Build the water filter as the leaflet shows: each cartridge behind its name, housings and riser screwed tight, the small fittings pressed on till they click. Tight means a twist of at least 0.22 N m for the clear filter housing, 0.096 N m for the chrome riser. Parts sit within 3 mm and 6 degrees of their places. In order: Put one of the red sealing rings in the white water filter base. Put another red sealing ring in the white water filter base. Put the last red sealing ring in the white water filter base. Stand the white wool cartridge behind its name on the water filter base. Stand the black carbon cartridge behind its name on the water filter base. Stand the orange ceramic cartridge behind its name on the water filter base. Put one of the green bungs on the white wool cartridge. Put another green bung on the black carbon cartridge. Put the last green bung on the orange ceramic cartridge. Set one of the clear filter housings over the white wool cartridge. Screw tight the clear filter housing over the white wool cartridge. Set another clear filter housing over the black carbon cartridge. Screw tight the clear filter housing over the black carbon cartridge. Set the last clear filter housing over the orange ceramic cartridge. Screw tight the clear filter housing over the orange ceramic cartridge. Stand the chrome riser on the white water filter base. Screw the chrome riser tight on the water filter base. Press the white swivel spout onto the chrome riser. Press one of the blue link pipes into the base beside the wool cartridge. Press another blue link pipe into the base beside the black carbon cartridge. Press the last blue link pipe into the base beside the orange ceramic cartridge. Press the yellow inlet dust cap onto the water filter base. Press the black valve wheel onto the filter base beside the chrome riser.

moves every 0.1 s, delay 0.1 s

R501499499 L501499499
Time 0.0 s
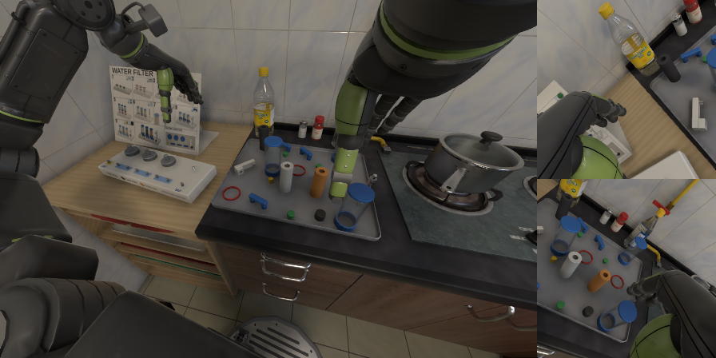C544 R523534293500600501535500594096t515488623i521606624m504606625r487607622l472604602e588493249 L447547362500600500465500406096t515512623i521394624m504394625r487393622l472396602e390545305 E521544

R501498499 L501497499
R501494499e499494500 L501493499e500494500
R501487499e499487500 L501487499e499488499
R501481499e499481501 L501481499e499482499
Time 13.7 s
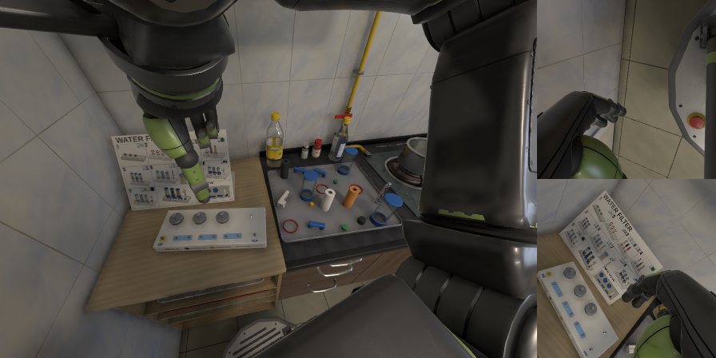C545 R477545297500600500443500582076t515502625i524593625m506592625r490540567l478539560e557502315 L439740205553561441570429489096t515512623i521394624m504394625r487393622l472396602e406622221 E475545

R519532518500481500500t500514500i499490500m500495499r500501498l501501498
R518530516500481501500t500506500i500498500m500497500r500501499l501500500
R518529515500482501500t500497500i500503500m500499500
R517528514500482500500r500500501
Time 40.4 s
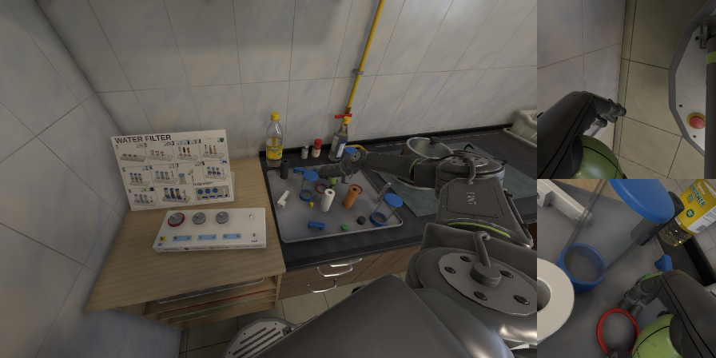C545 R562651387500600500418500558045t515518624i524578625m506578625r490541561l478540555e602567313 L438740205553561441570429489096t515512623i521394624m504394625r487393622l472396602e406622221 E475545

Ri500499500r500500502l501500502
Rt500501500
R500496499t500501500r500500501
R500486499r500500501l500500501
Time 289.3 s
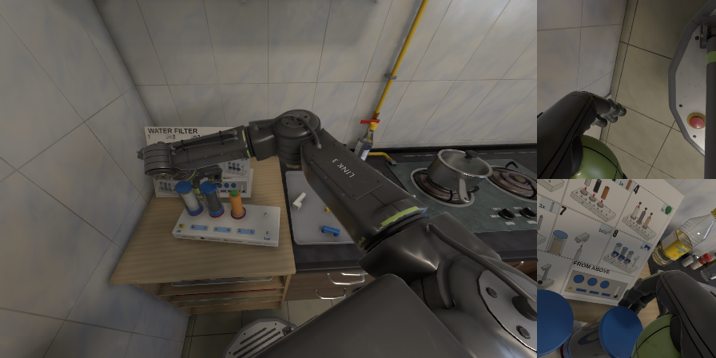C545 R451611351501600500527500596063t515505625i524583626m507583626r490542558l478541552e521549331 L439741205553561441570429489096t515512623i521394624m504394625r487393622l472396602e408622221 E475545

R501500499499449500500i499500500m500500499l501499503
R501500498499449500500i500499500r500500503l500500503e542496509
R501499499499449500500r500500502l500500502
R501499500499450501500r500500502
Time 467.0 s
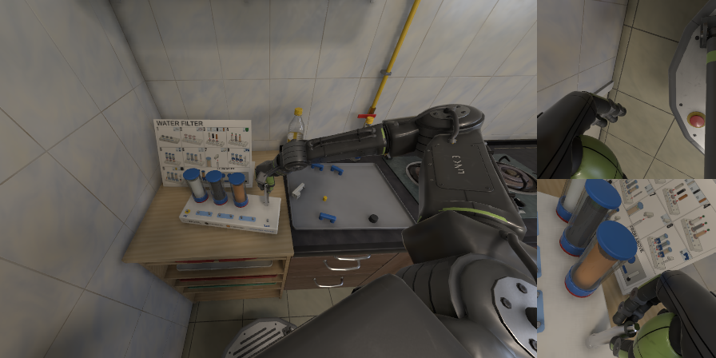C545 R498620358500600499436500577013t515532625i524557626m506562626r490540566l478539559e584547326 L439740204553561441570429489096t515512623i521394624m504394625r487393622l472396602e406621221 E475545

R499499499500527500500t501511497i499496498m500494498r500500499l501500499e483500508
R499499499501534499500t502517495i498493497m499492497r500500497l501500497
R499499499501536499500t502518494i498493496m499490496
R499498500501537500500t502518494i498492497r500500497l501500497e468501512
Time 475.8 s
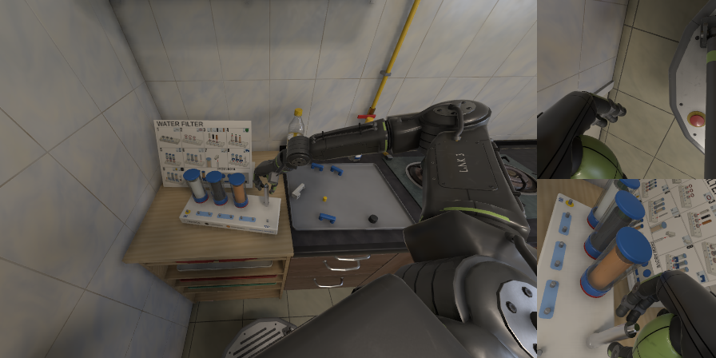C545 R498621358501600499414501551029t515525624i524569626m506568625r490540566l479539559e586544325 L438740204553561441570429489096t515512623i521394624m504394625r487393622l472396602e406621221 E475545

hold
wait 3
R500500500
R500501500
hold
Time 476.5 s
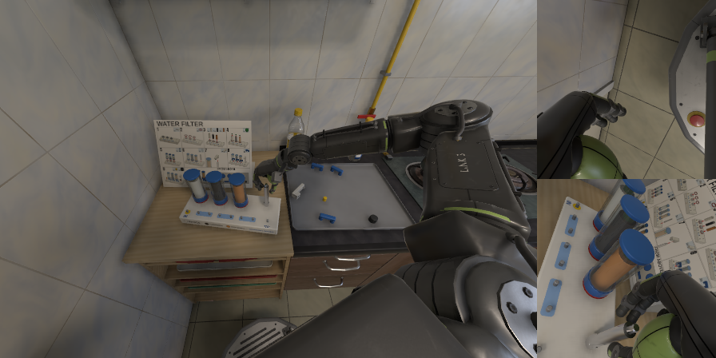C545 R498621358500600499414501550029t515525624i524569626m506568625r490540566l479539559e586545325 L438740204553561441570429489096t515512623i521394624m504394625r487393622l472396602e406621221 E475545

hold
hold
R500499498t500505500i500494500m500495500
hold
R500499498500501500500t500505500i500494500m500495500
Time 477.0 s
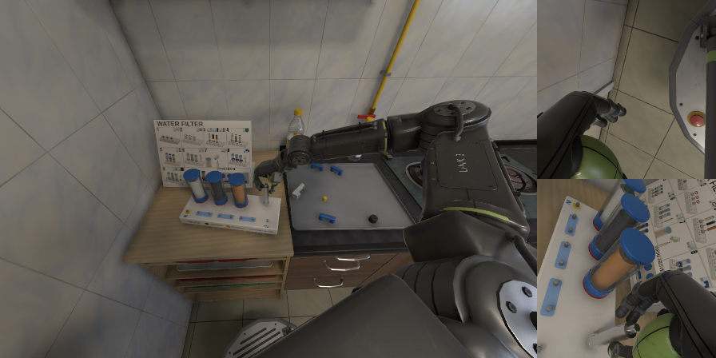C545 R498621358500600499414501550021t515529624i524564626m506565626r490540566l479539559e586545325 L438740204553561441570429489096t515512623i521394624m504394625r487393622l472396602e406621221 E475545

Rt500504500i500494500m500495500
R500499499500501500500t500504500i500494500m500495500
R500499499500502500500t500504500i500494500m500499500
R501499499500503500500t500499500i500494500
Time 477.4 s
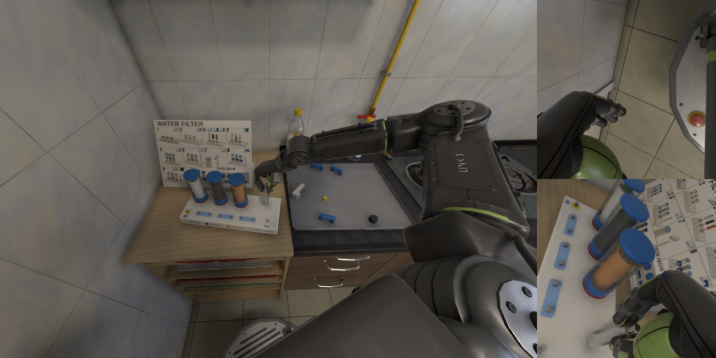C545 R498621358500600499414501552013t515532625i524558626m506561626r490540566l479539559e586545325 L438740204553561441570429489096t515512623i521394624m504394625r487393622l472396602e406621221 E475545

R501499499500504500500i500494500m500500499
R500499499500505500500t500506498i499497498m500495498
R500499498500507500500t501517495i498493496m500491496r500500498l500501498
R500499498500513500500t502521493i497492495m500489495r500500497l501500497
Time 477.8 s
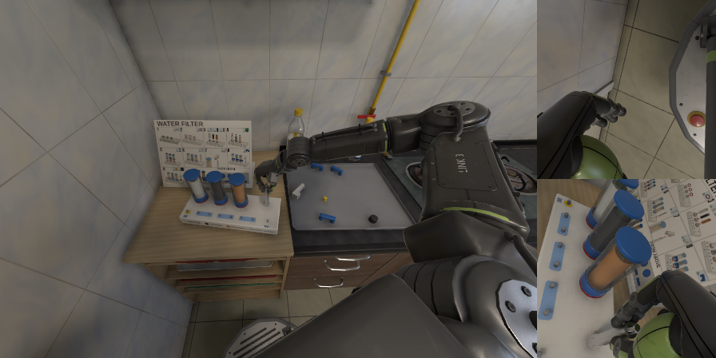C545 R498621358500600499419501559009t515534624i524553625m506561625r490540566l479539559e586545325 L439740204553561441570429489096t515512623i521394624m504394625r487393622l472396602e406621221 E475545

R500499499501517500500t502519494i498493497r500500497l501500497
R499498499501519500500t502517494m499488495r500500497l501500498
R499498499500519500500r500500497l500500498
R499499499500519500500r500500497l500500498
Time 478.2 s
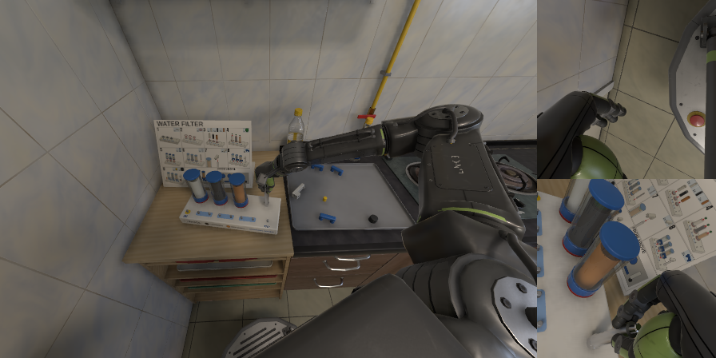C545 R498621358500600499438501578007t515535624i523552624m506561625r490540561l479539555e584547326 L439740204553561441570429489096t515512623i521394624m504394625r487393622l472396602e406621221 E475545

R500499499500519499500r500500497l500500498
R500498499500519499500e487498506
R500498499501519500500r500501498l500501498
R500498499501516500500
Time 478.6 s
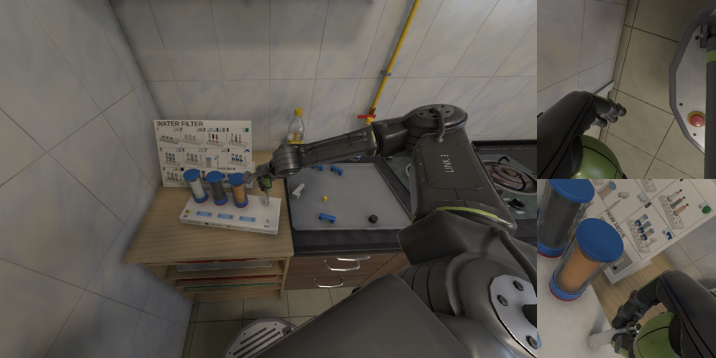C545 R498621358500600499462501593007t515535624i523552624m506562626r490540559l479540553e579548329 L439740204553561441570429489096t515512623i521394624m504394625r487393622l472396602e406621221 E475545

R500498498500512500500
R500498498500507500500i499495498r500501499l500501499
Rt502518494i499494498m499486494
Rt502520492i498493497m499485493r499501499l500501499
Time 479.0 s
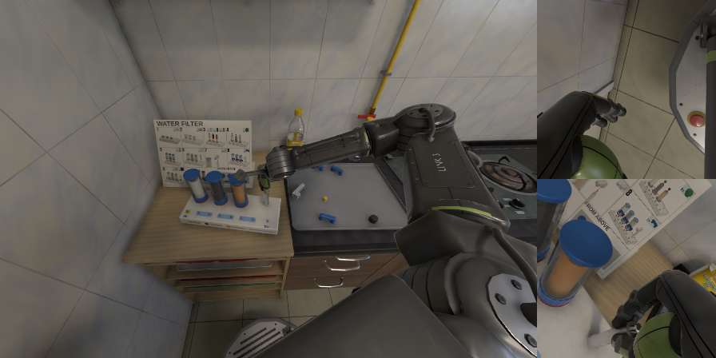C545 R497621358500600500473500596007t515536624i523552624m506562626r490541557l478541552e577548330 L439740204553561441570429489096t515512623i521394624m504394625r487393622l472396602e406621221 E475545

Rt503523491i498492497m499483492r499501499
Rt503523490
R500499499500503499500m499482491r500501499
R500498499500506500500t502524490m499481491r500501499
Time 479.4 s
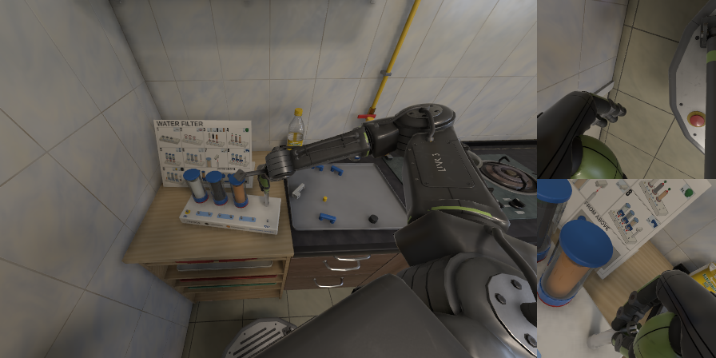C545 R497621358500600500475501597004t516537624i523550624m505562626r490542556l478542551e576548330 L438740204553561441570429489096t515512623i521394624m504394625r487393622l472396602e406621221 E475545

R500498499500510500500
R500498500500514500500
R500498500500516500500e485498505
R500498499500515500500
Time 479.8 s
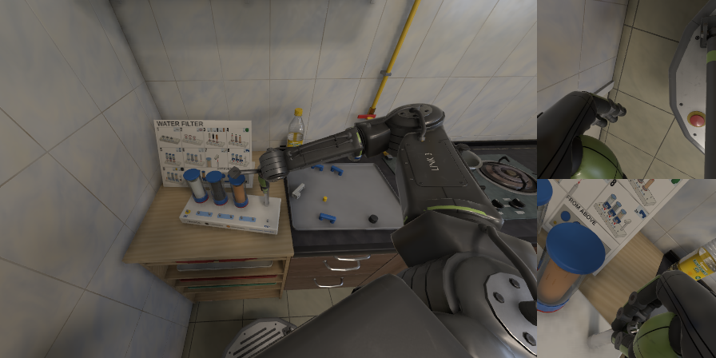C545 R497621358500600499493501600002t517538623i523549624m503561626r490543556l478542551e572548332 L439740204553561441570429489096t515512623i521394624m504394625r487393622l472396602e406621221 E475545

R501498499501512499500
R501498499501509499500t499522490i499496498m503480490
R501498499500505500500
Rt498522490i499496499m500482491
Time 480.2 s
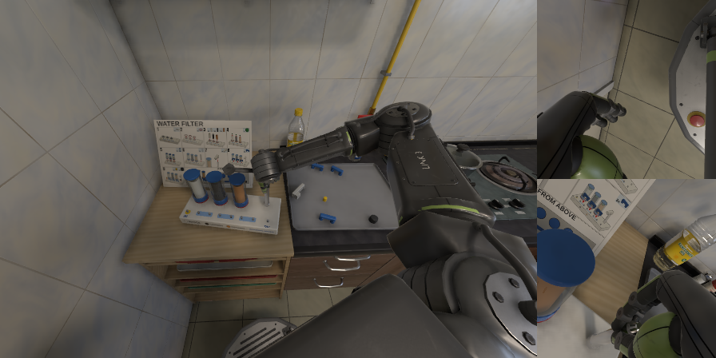C545 R497621358500600500507500600003t516538624i523548623m512563626r490543556l478542551e568549333 L439740204553561441570429489096t515512623i521394624m504394625r487393622l472396602e406621221 E475545

Rt499516494i500502501m494482492
Rt500518493m494480491
R501498499500501500500t501522491i500499500m495478489
R501498499500504500500t501523490i499497499
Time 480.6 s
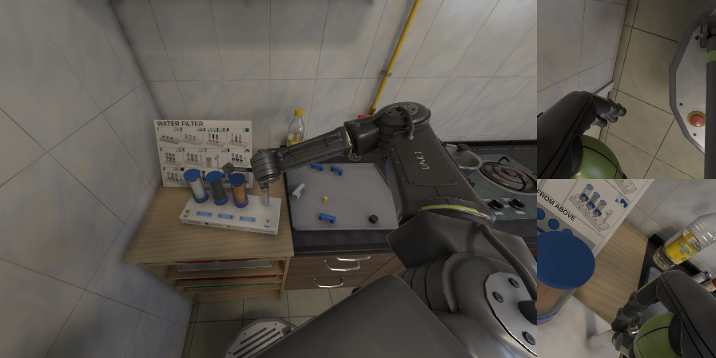C545 R497621358500600500507500600003t516538623i523550624m504562626r490543556l478542551e568549333 L439740204553561441570429489096t515512623i521394624m504394625r487393622l472396602e406621221 E475545

R502498498500507500500i497491496m501479490
R502498498500511500500t497520491i497490495
R501498498500513500500
R500498499500515499500m497481491e485498503
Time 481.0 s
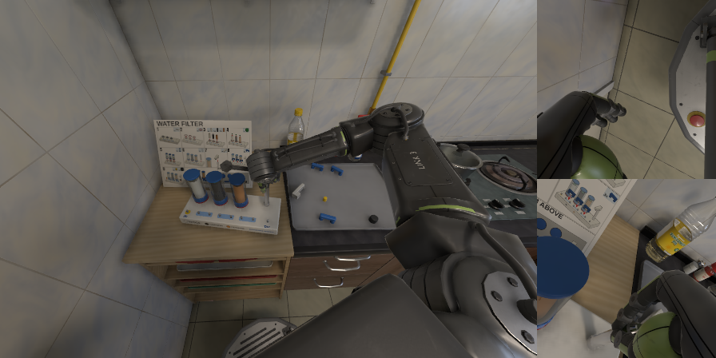C545 R497621358500600500520500598002t517538624i522548623m510563626r490543556l478542551e565549333 L439740204553561441570429489096t515512623i521394624m504394625r487393622l472396602e406621221 E475545

R501498499500515500500
R501498498500513500500m496479489
R502498498500510500500
hold
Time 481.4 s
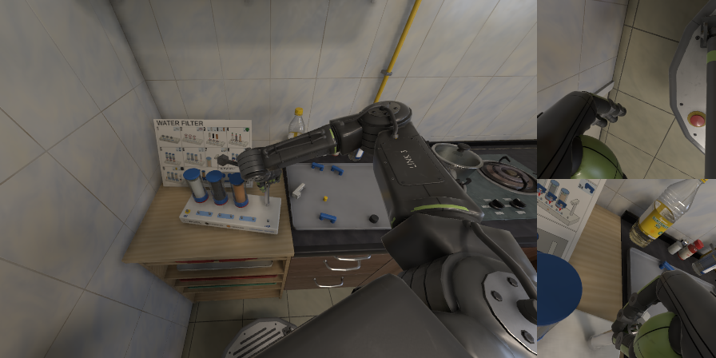C545 R497621358500600500540500592002t515538624i522547623m511563627r490543556l478542551e560549334 L439739204553561441570429489096t515512623i521394624m504394625r487393622l472396602e406621221 E475545

hold
Rt501522490
hold
R501499499500500500500
hold
Rt503523490m494478488
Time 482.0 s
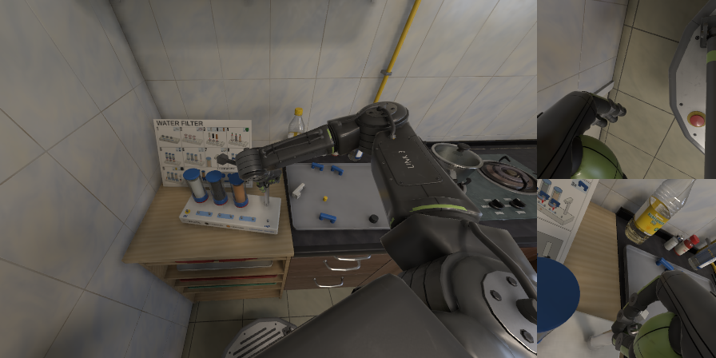C545 R497621359500600500541500591002t515537624i522546623m511562626r490543556l478542551e559549335 L439739204553561441570429489096t515512623i521394624m504394625r487393622l472396602e406621221 E475545

hold
hold
Rt500522491m505482491
hold
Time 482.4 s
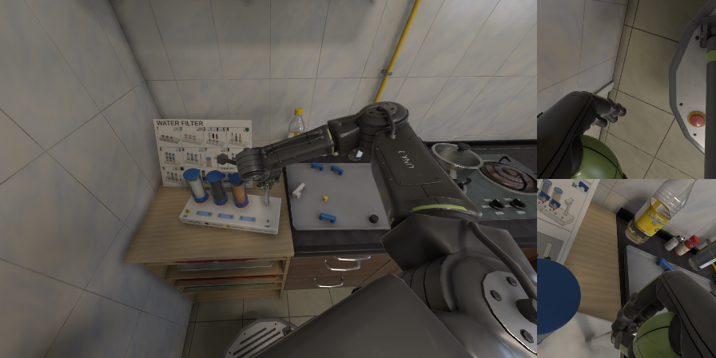C545 R497621359500600500541500591000t517539623i522548623m499559625r490543556l478542551e559549334 L439739204553561441570429489096t515512623i521394624m504394625r487393622l472396602e406621221 E475545

Rt499512495i499496498m504488494
Rt499500499i500500499m499498499
Rt499497499i500503500m497501499
Rt499495499i500505500m497502499
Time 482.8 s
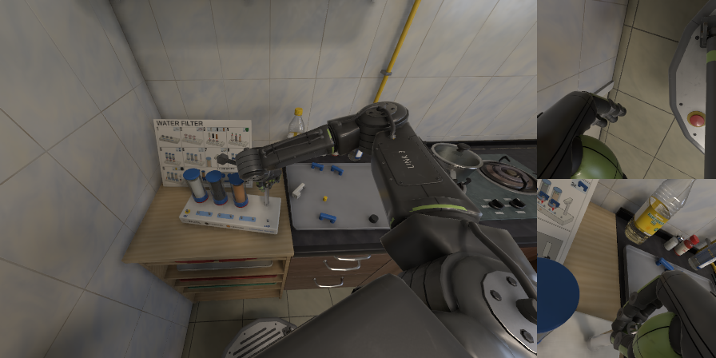C545 R497621359500600500541500591003t518537623i523549623m501561626r490543556l478542551e559549334 L439739204553561441570429489096t515512623i521394624m504394625r487393622l472396602e406621221 E475545

Rt499490500i501514501m498508499r500499502l500499501
Rt498490501i502518502m501510500r500499504l500499504
Ri501518502m506506501l500499503
Ri500507501m505499500r500499506l501499505
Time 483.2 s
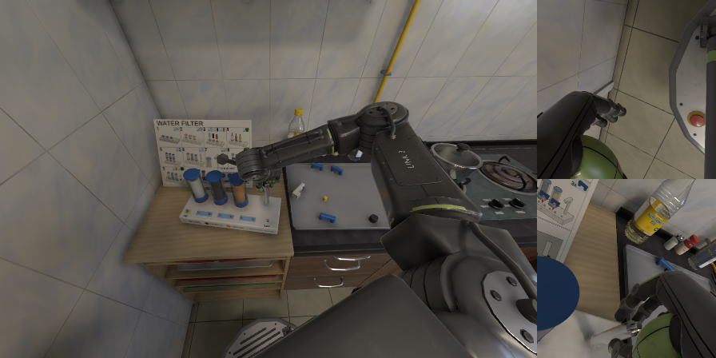C545 R497621359500600500541500591026t516527623i524565625m500571625r490542559l478541553e559549335 L439739204553561441570429489096t515512623i521394624m504394625r487393622l472396602e406621221 E475545

Rt499500501i500499500m504496500l500500503
Ri500497500m503497500r500499505l500500503
Rr500500502
Rr500500502
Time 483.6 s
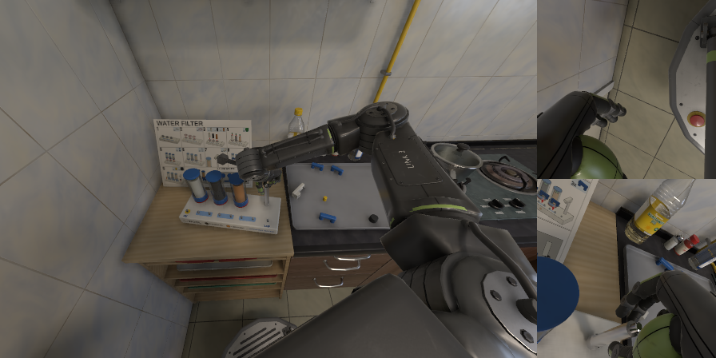C545 R497621359500600500541500591026t515526624i524568625m506567625r490540565l478540558e559549335 L439739204553561441570429489096t515512623i521394624m504394625r487393622l472396602e406621221 E475545

Rl501500501
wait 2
R500497499l500499501
R500496499
hold
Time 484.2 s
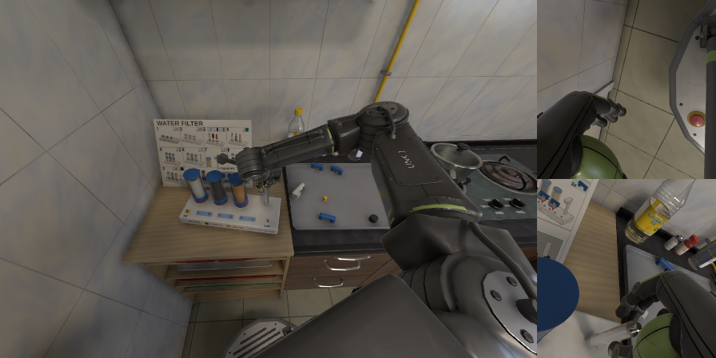C545 R497620359500600500541500591026t515526624i524567625m506567625r490540566l479539559e559549335 L439739204553561441570429489096t515512623i521394624m504394625r487393622l472396602e406621221 E475545

hold
R501500499500495500500
R501501498500488500500
R502501498499477500500
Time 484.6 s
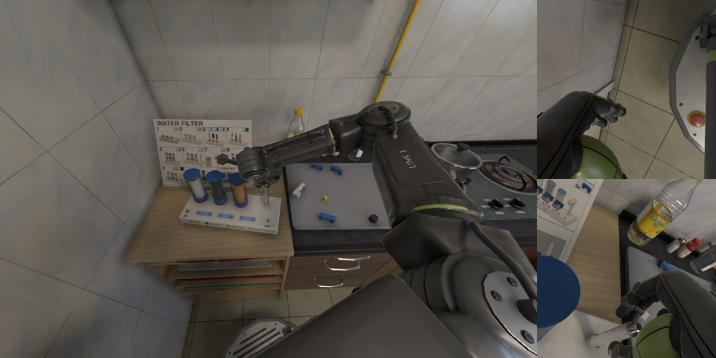C545 R497620358500600500533500594026t515526624i524567625m506567625r490540566l478539559e561549334 L439739204553561441570429489096t515512623i521394624m504394625r487393622l472396602e406621221 E475545

R502500499499466500500
R502499500499457501500e540495489
R501499499499451501500
R501499499500449501500
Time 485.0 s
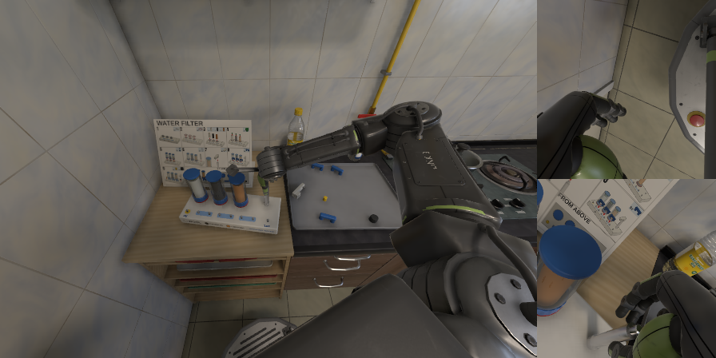C545 R497620358500600499483501599026t515526624i524567625m506567625r490540566l478539559e571548332 L439739204553561441570429489096t515512623i521394624m504394625r487393622l472396602e405621221 E475545

R501499499500451501500e531493486
R501499500500458501500
R501498501500467501500e507490495
R501499500499471500500
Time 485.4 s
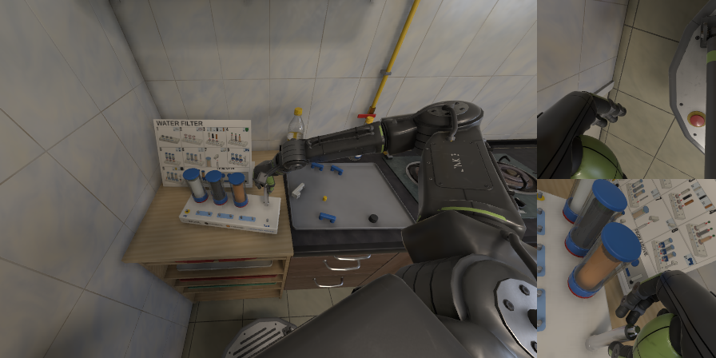C545 R497621358501600499422501563026t515526624i524567625m506567625r490540566l478539559e584544326 L438739205553561441570430489096t515512623i521394624m504394625r487393622l472396602e405621221 E475545

R500498500500472501500
R500499500500473501500
R500498500500476501500
R499498499500486501500
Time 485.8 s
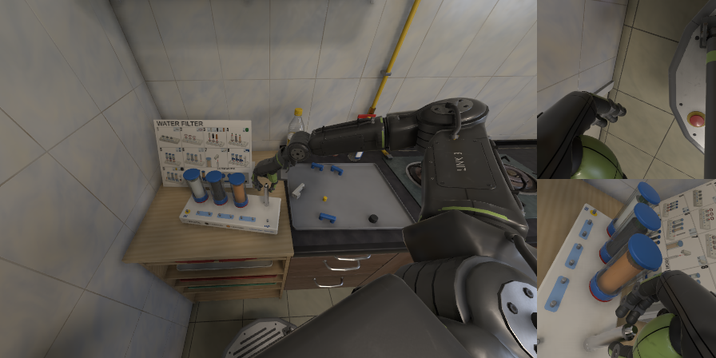C545 R497621359500600499404500529026t515526624i524567625m506567625r490540566l478539559e584545326 L439739205553561441570429489096t515512623i521394624m504394625r487393622l472396602e406621221 E475545

R500499498500495500500
hold
hold
R502499497t500505500i500495500m500495500 Le494502500
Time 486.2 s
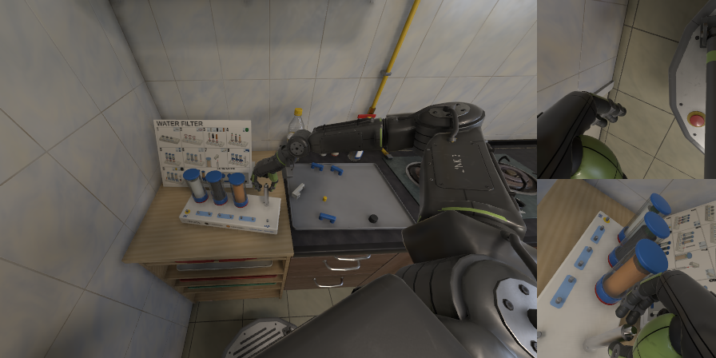C545 R497621358500600499403500524026t515526624i524567625m506567625r490540566l478539559e584546326 L438739204553561441570429489096t515512623i521394624m504394625r487393622l472396602e406621221 E475545

R504500495500501500500
R503499496500503500500t500505500i500495500m500495500
R501497498501504500500t500505500i500495500m500495500
R500500499500506500500t500505500i500495500m500494500
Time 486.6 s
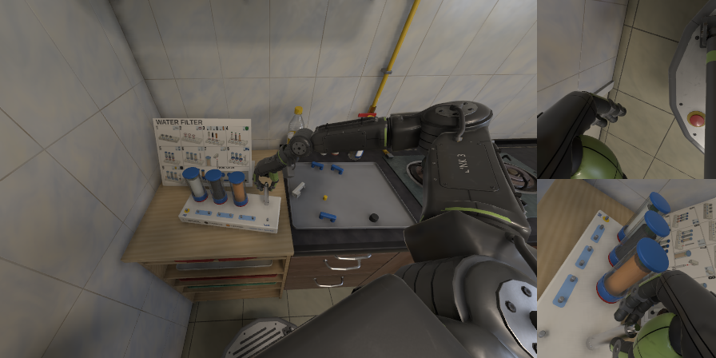C545 R498619357500600500404500528015t515532625i524561625m507562626r490540566l478539559e586545325 L438738204553561441570430489096t515512623i521394624m504394625r487393622l472396602e404620221 E475545

R500500499500508500500t500503500i500495500m500500499e500501500
R500500498500514499500t500500499i500495500e503503499
R500500498500520499500t500500499i500495500e499496500
R500499499500526500500i500494500
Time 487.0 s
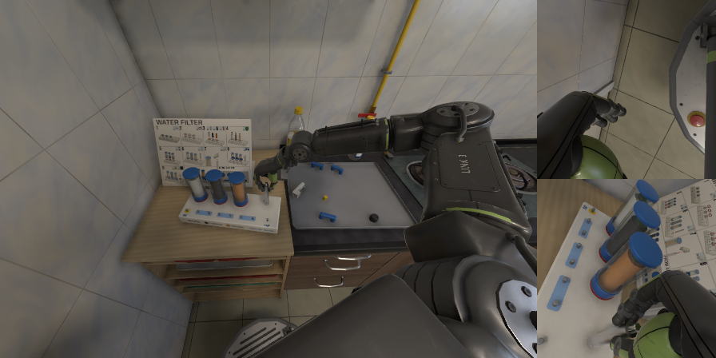C545 R498619357500600499412501547012t515533624i524555626m507563625r490540566l478539559e586544325 L439738204553561441570429489096t515512623i521394624m504394625r487393622l472396602e404620221 E475545

R499499499500529500500t500505499i499498499m500497499
R499499499501532500500t501511497i498496497m499494498r500500497l501500498
R499499499501537500500t502516495i498495497m499492497
R499498500501542500500t502516495i498494497m499490496r500500497l501500497e475502512
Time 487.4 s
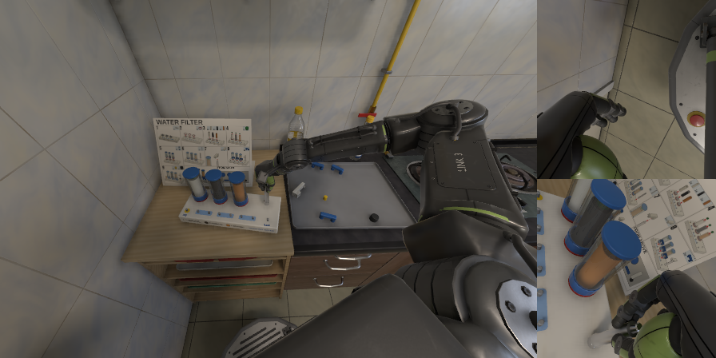C545 R498619357500600499437501578007t515536624i523552624m506563625r490540565l479539558e585545326 L439738205553561441570429489096t515512623i521394624m504394625r487393622l472396602e404620221 E475545

R499498501501544500500t501510497i499497499m500491497r500500497
R500498502501544500500i500499500m500490496r500500497l501500498e464499513
R501499502501544499500t499508498i500498500r500500497l500500498
R502499501501544499500t499509497i500498499m499490496r500500497l500500498
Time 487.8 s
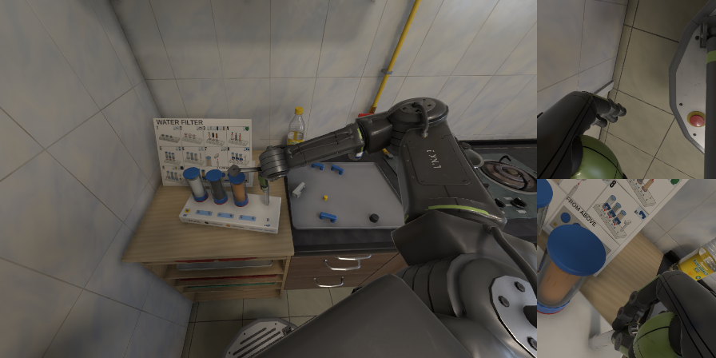C545 R497619358500600500504500600004t516538624i523550624m507563626r490540561l479539555e569545332 L439738205553561441570429489096t515512623i521394624m504394625r487393622l472396602e404620221 E475545

R502499500500543500500e461503508
R502499500500541500500t500511496i500498499m499489496r500501497l500501498
R502498499500534499500
R502499498500524499500t500512496i499498499m499488495l500501498
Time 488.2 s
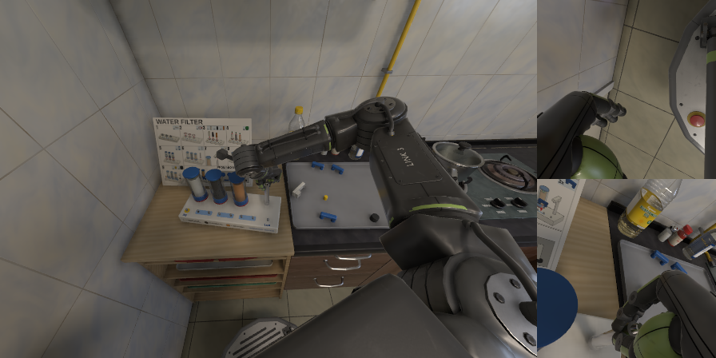C545 R497619359500600500559501581004t515538624i523549623m507564626r490541557l479540552e555548335 L439737204553561441570429489096t515512623i521394624m504394625r487393622l472396602e404620221 E475545

R502499498500512499500t501514495i499497499m499486494r500501499l500501499
R502499498500504500500t501516494i499496498m498485493l500501499
Rt502516494i499496499r499501499l500501499
Rr499501499
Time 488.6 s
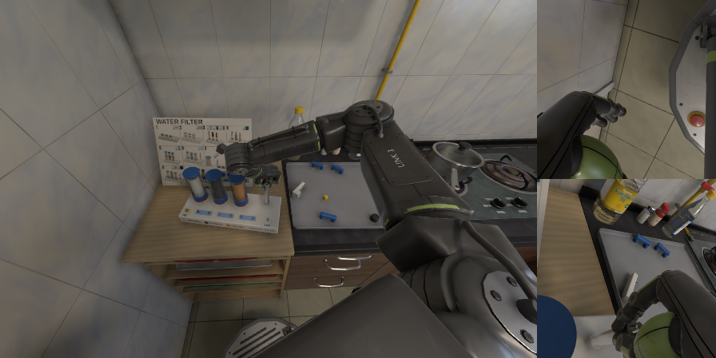C545 R497619359500600500568500574003t515538624i523548623m507564626r490542557l478541551e552549335 L439737204553561441570429489096t515512623i521394624m504394625r487393622l472396602e404620221 E475545

Rm499485494
R502499498500502500500
R502499498500505500500
R502499498499508500500
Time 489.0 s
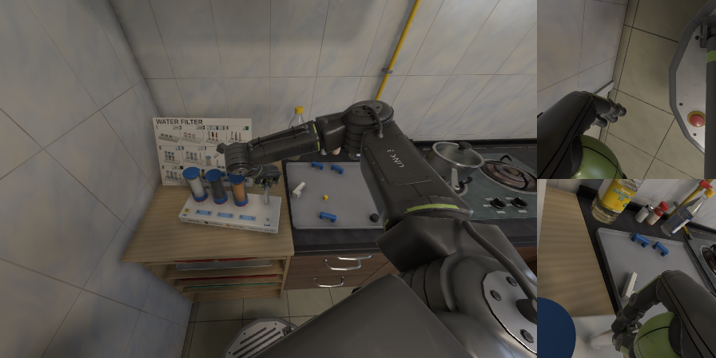C545 R497619359500600500570500571003t515538624i522547623m506564626r490542556l478542551e552549335 L439737204553561441570429489096t515512623i521394624m504394625r487393622l472396602e404620221 E475545

R502499498499509500500
R502499498500507500500
R502499497500505500500
hold
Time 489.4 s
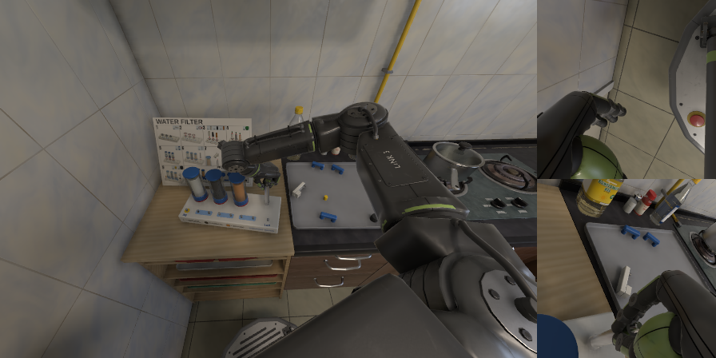C545 R498619359500600500577500564003t515538624i522547623m506564626r490542556l478542551e550550335 L439737204553561441570429489096t515512623i521394624m504394625r487393622l472396602e404620221 E475545

hold
Ri499498499m500489496r500501500
Rt500507498i501509503m499486491
Rt500489503i500528506m499476476r500500502l500500501
Rt498462502i496548503m499476462r500499504l501499503
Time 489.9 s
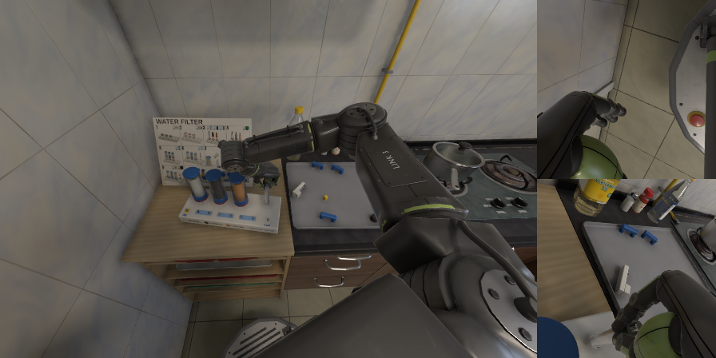C545 R498619359501600500578500562010t515535625i523558627m505562622r490543556l478542551e550550335 L439737204553561441570429489096t515512623i521394624m504394625r487393622l472396602e404620221 E475545

Rt498462501i495545498m501483457r500498507l501497504
Rt501469497i494528495m502489463r500499504l501498506
R495498500t502481496i496513496m501499487l500499505
Rm500499494r500500502
